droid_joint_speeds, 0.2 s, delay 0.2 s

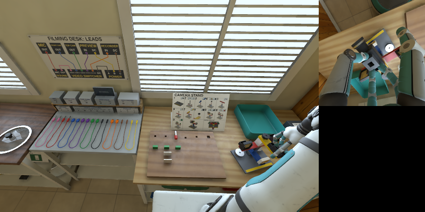R joints 52 31 96 0 52 -68, 405 -441 1050, 0 1 -100, 96 27 0, 33, tips 0 -26 146, 89 -29 145, 13 20 146, -13 20 146, -100 -32 140. Torso joints 772. Base. Camera 22 187 1720, 70 3 -71, 4 -100 0

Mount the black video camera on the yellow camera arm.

[0.00, -0.08, -0.03, 0.00, 0.11, 0.00, 0.69, 0.000, -0.006, -0.001, 0.051, -0.017, -0.033, 0.005, 0.005, 0.000, -0.005, 0.005, 0.000, -0.021, -0.007, -0.018, 0.000, 0.000, 0.000, 0.00]
